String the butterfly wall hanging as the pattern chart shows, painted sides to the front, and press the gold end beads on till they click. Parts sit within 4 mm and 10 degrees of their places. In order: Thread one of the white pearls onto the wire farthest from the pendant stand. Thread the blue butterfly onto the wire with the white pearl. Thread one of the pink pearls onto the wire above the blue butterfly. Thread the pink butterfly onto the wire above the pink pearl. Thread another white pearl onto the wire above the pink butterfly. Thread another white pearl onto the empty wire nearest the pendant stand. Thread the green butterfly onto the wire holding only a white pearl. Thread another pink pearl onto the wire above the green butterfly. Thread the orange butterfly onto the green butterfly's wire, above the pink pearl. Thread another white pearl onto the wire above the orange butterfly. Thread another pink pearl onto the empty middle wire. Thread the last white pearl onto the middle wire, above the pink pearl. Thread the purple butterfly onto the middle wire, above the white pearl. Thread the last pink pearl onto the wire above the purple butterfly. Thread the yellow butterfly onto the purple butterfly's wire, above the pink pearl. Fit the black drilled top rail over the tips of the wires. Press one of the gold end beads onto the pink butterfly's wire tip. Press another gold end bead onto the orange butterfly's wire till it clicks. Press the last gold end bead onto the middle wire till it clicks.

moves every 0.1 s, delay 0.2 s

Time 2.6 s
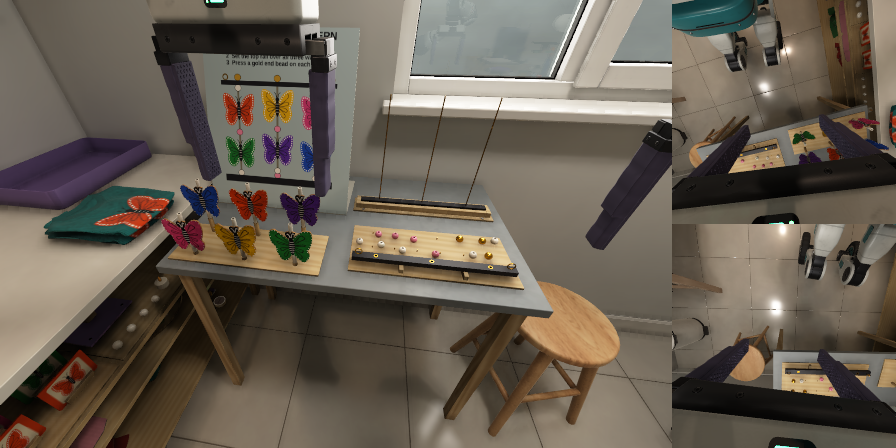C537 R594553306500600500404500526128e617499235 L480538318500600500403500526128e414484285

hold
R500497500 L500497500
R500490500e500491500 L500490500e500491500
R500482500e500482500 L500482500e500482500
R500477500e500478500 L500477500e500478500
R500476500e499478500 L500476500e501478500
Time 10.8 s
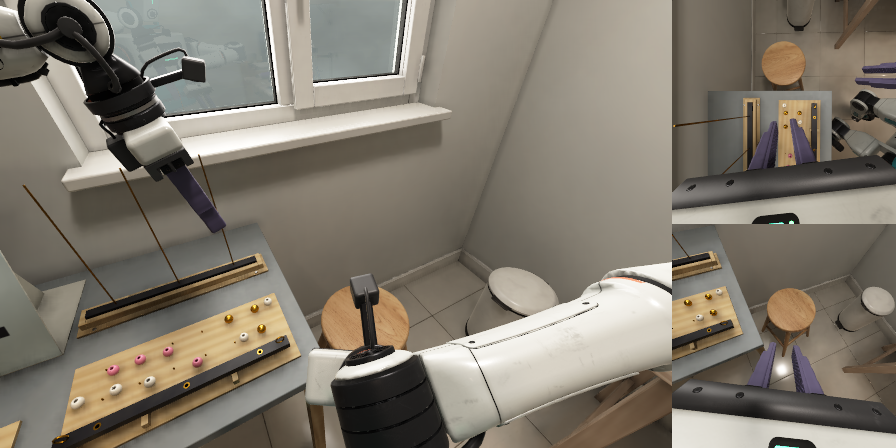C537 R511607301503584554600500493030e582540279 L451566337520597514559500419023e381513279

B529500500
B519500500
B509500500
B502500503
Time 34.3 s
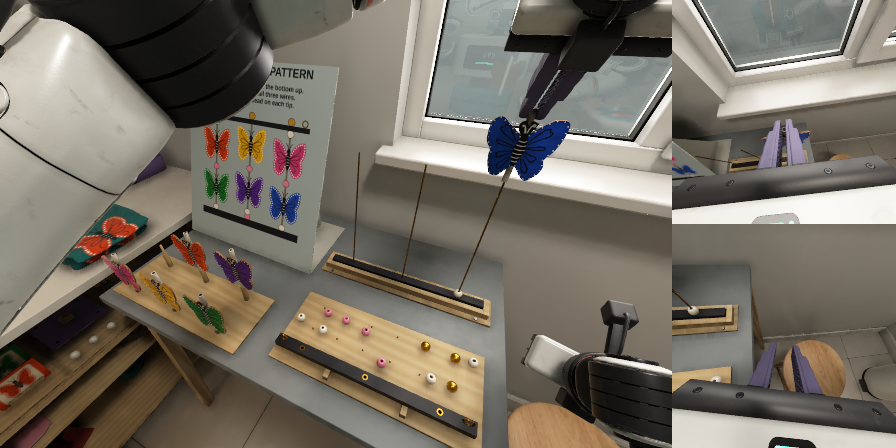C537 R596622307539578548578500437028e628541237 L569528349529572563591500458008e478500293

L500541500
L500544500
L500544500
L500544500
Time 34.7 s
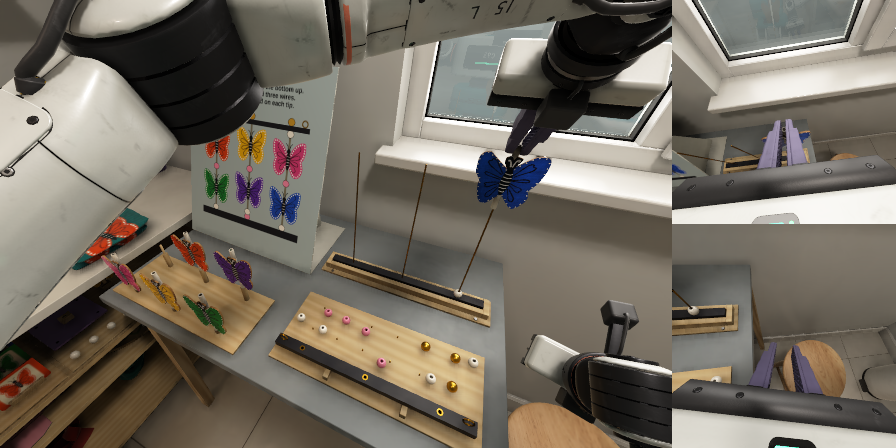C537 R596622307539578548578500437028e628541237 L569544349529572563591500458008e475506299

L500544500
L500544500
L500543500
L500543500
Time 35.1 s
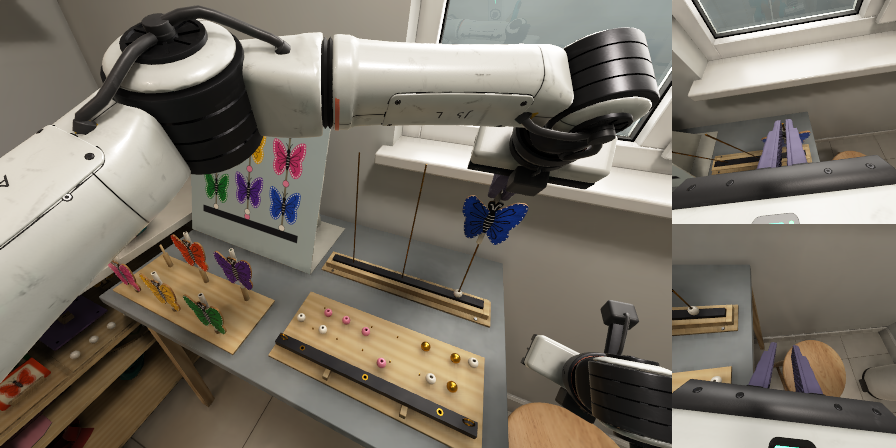C537 R596622307539578548578500437028e628541237 L569563349529572563591500458008e475515303

L500543500
L500541499
L500534499
L500525500
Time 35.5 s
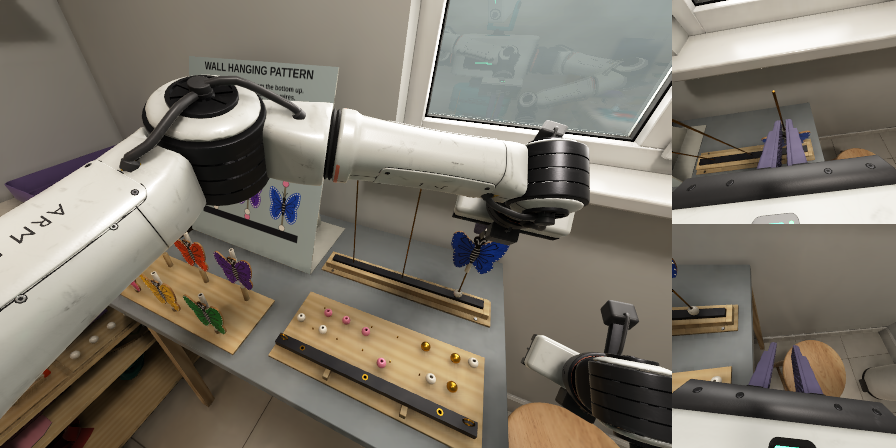C537 R596622307539578548578500437028e628541237 L569583349529572563591500458008e476524305

L500515500
L500507500500500500515
L500503500
hold
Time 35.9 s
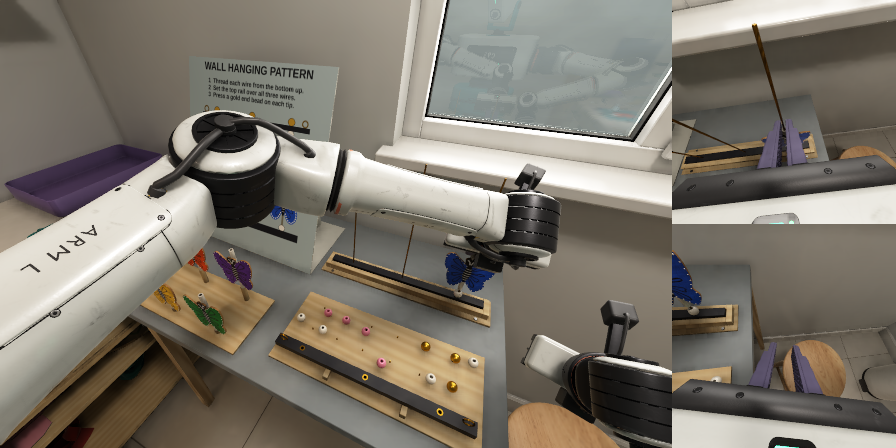C537 R596622307539578548578500437028e628541237 L569593349529572563591500458008e476528305

hold
hold
hold
hold
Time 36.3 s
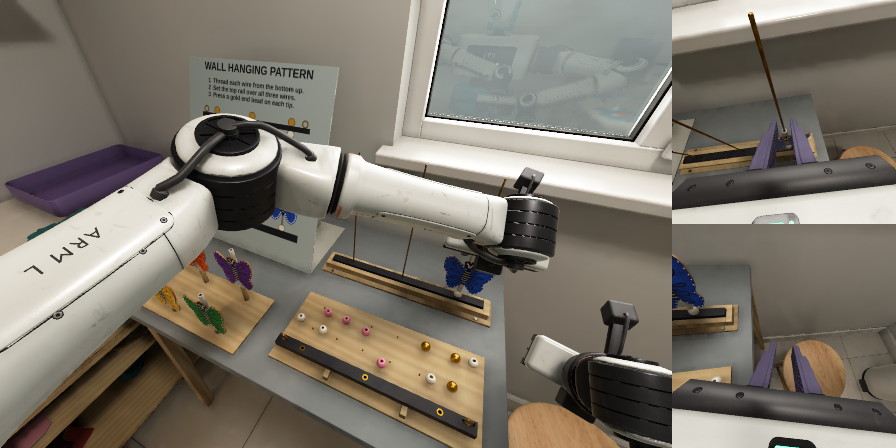C537 R596622307539578548578500437028e628541237 L569593349529572563591500458023e476528305

hold
L498497497
L496493493
L493488490
L488485487e490485502
L479482486498500501500e481480504
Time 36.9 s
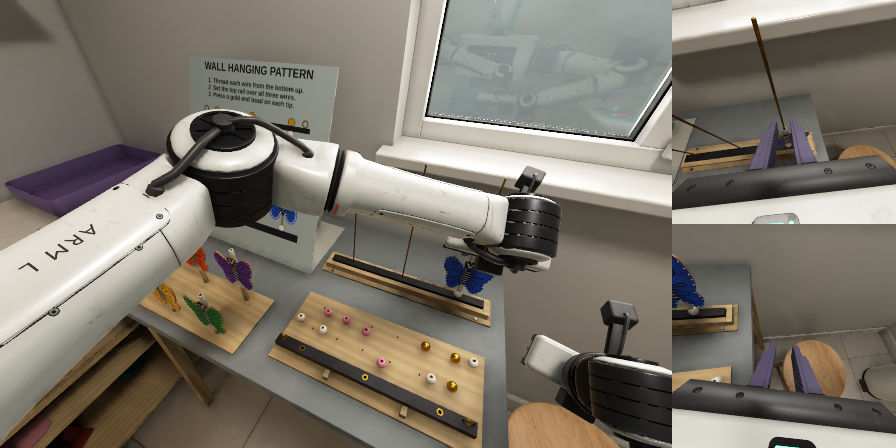C537 R596622307539578548578500437028e628541237 L568591346529572563591500458023e474525306

R499500500 L469482488
R493498501 L461484493497500501500
R485497503e492498516 L454488496496500502500
R474495505e485499527 L451491499
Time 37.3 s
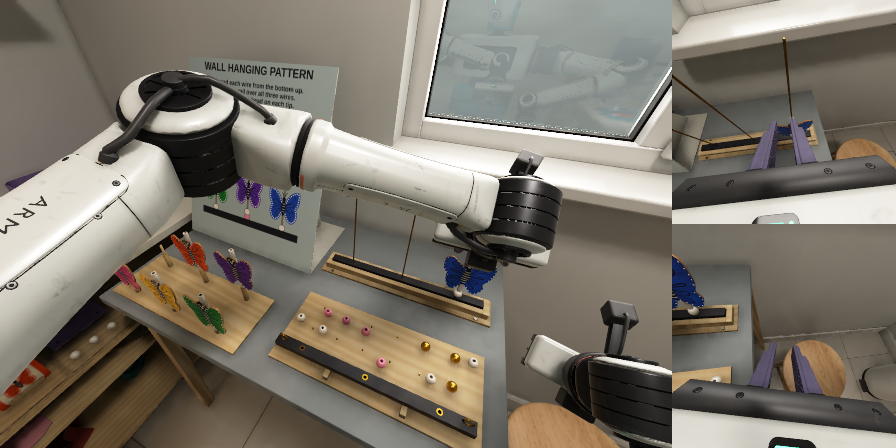C537 R595622307539578548578500437028e628541238 L557583341529573562591500458023e462517309

R463493507e480499535 L450493501498499502500
R455493509 L450496503497499502500
R451493511 L450497504e450495499
R449495511 L449499504498500501500e450498496
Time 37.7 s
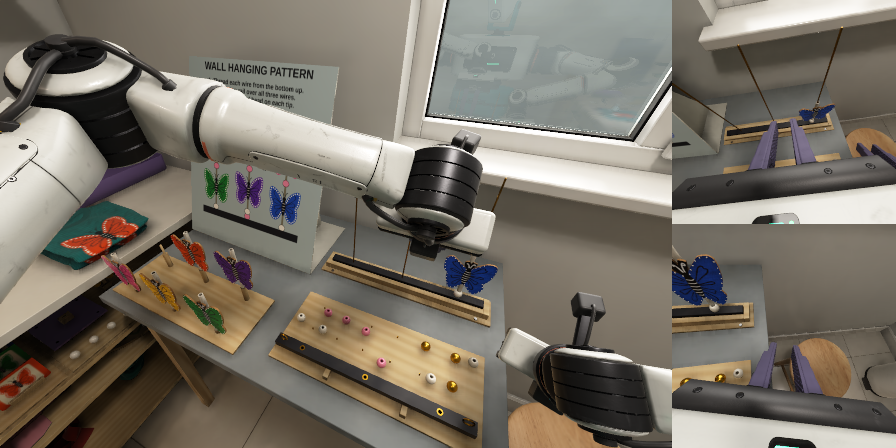C537 R582619309539578548578500437028e619540253 L536578340527576559591500458023e441513311

R449498511 L449500505e450501492
R449499511 L450501506498500501500e450504489
R449499511 L450502506e451505485
R449499512500501501500 L450503506
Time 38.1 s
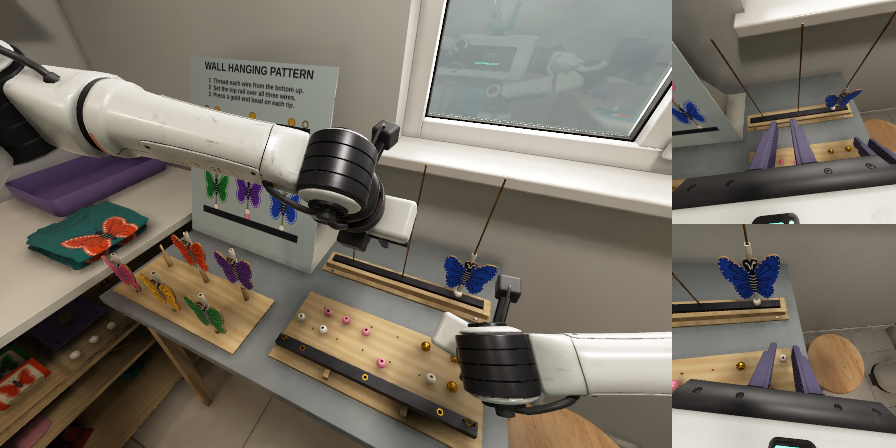C537 R559618314540578548577499437028e601543270 L513578342527577558591500458023e418514307

R449498512 L451503506
R449498511 L450503506
R450498511 L450504506
R454497510 L451505506499500501500
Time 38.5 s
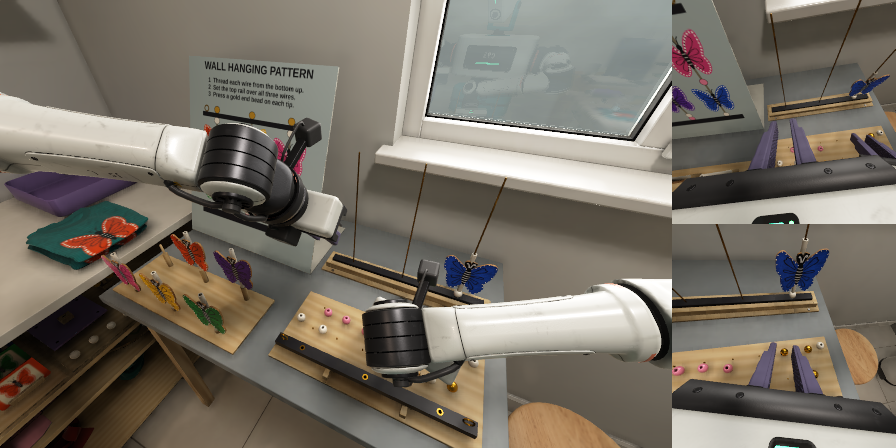C537 R536617319540579547577499436028e579547280 L491579345527578557591500458023e396520297

R459497509 L451506506e463515466
R470498506 L451506507
R481498504 L451505507
R491499502 L451506506501499500500
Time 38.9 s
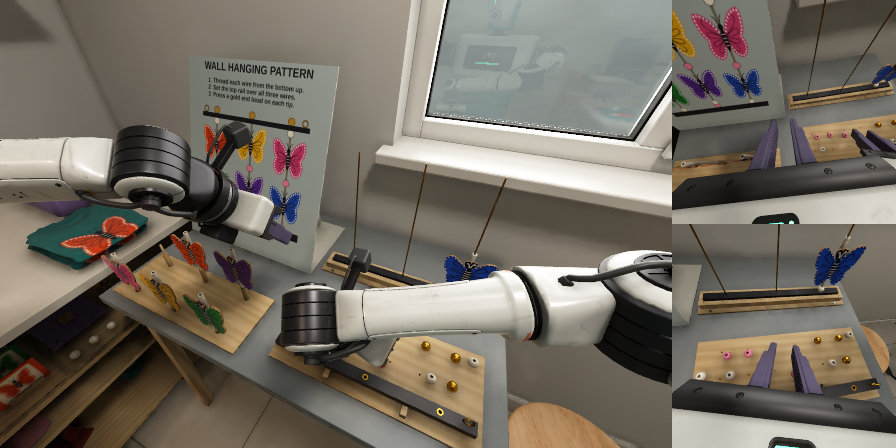C537 R517616323540579547577499436028e562548282 L469582348527578556591500458023e378528282

R497500501 L451506506
L451507505
L451507504501500500500
L451507504
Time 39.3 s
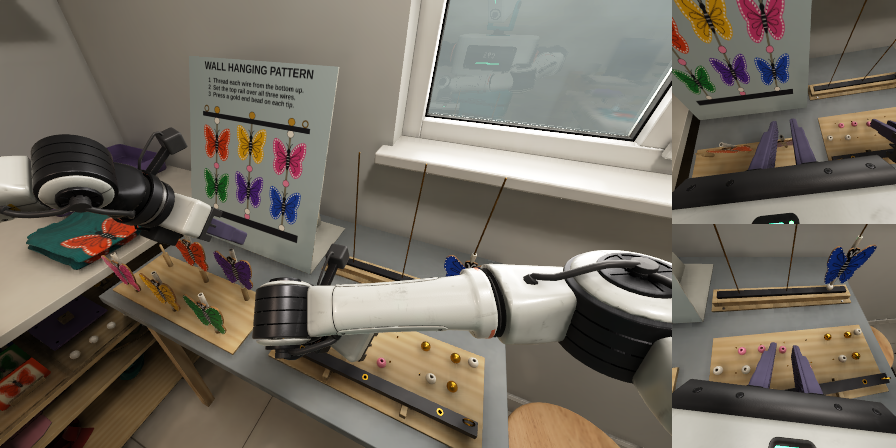C537 R513616324540579547577500436028e560548283 L447584350527578557591500458023e368537264

L451507504501500500500
L451507503501500500500e495516470
L451507502501500500500e497517473
L451507502502500499500e499514476
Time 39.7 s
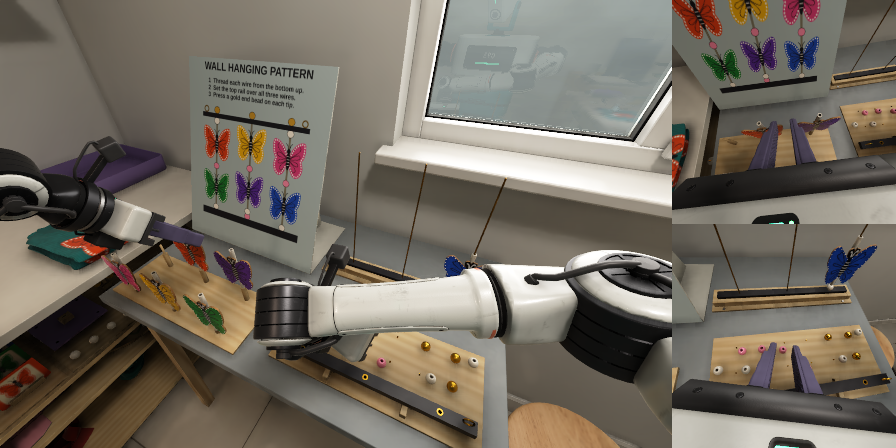C537 R513616324539579547577500436028e560548283 L425587352527576558591500458023e364544249

L451508500502500499500e500512478
L451507498503500500500e501512479
L452507497503500500500e501510480
L455507496502500499500e502510486
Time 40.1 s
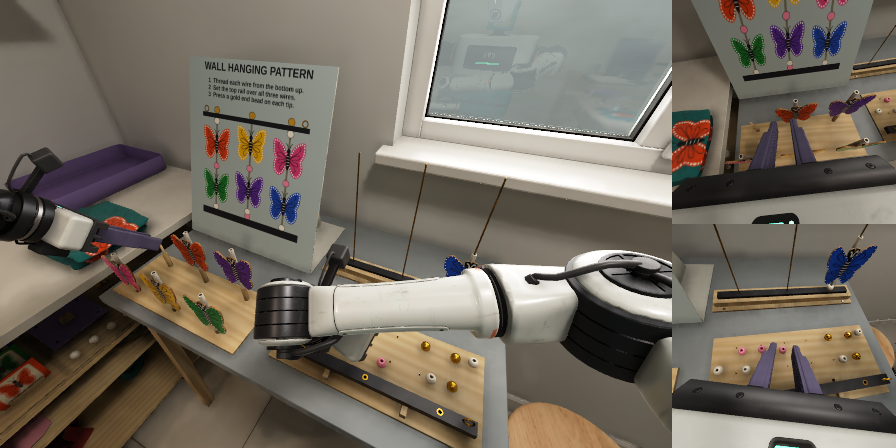C537 R513616324539579547577500436028e560548283 L403591352529574560591500458023e364551238

L461506495502500499500
L472504496
L482503497501499500500
L491501499501499500500
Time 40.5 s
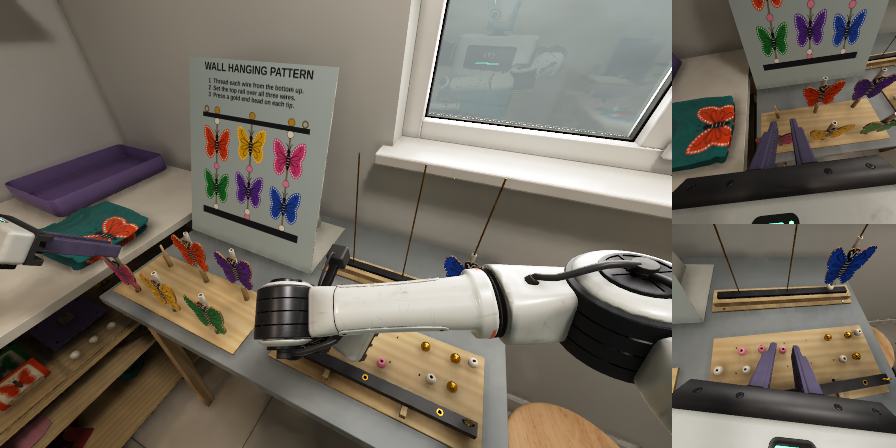C537 R513616324539579547577500436028e560548283 L384594350530571563590500457023e365554233

hold
L500500500
L500500500
R500501500
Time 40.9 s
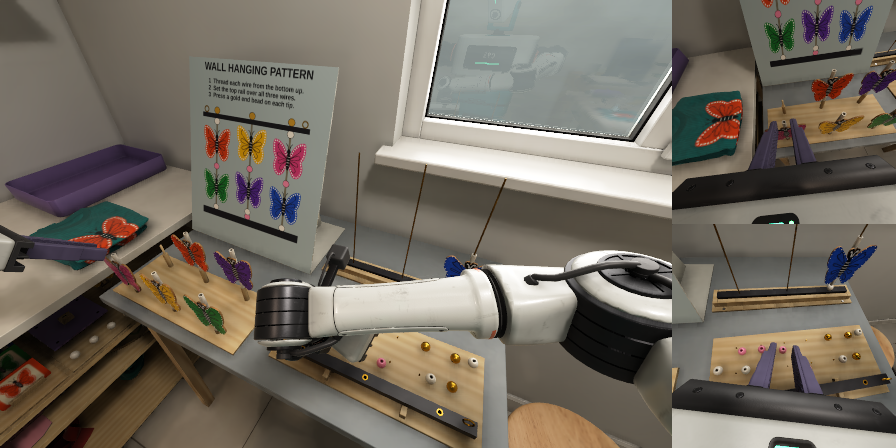C537 R513616324539579547577500436028e560548283 L381594350530571564591500458023e365555232

R501504501
R503509503
R505516506
R506520507
R506518507
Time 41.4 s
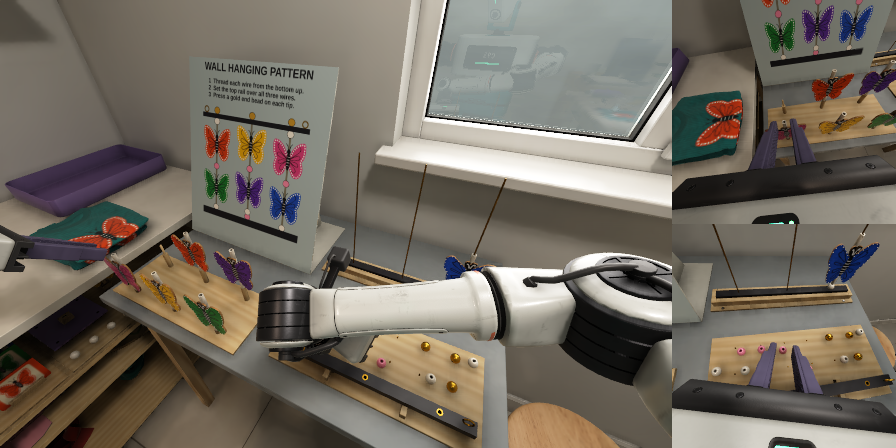C537 R514619325540579547577500436028e560550282 L381594350530571564591500458023e365555232

R504515506
R503510505
R502505503
hold
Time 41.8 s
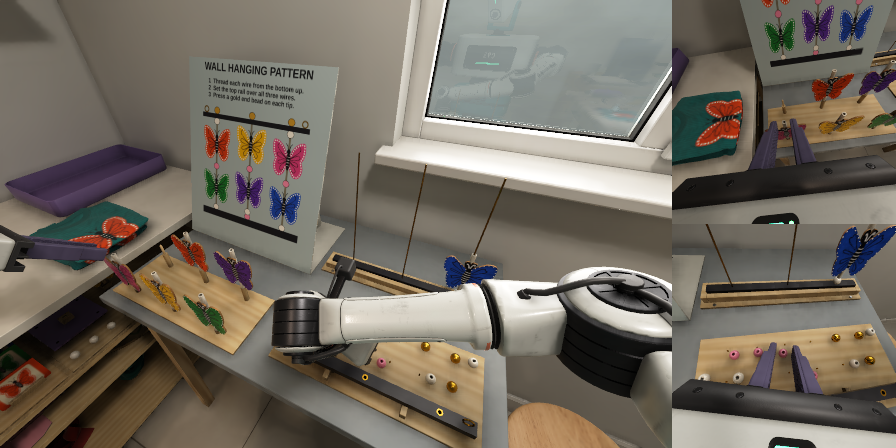C537 R517626328540579547577500436028e561553282 L381594350530571564591500458023e365555232

R500501500
R500500500500500500472
R500500500
hold
hold
